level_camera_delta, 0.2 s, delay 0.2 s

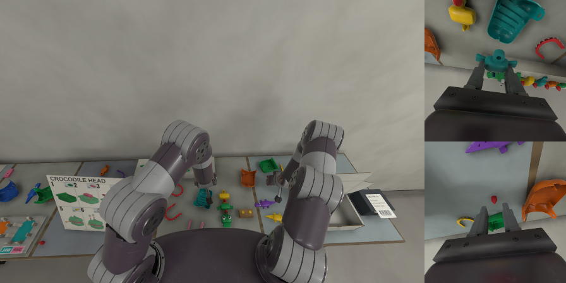R 324 832 424, 2 91 41, -100 0 6, 33. L -32 758 394, -1 90 44, -100 0 -2, 44. Base. Head -2 49. Camera 892, 0 76 65, 100 0 0

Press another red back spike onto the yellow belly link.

R500500500 L574543519500499499490
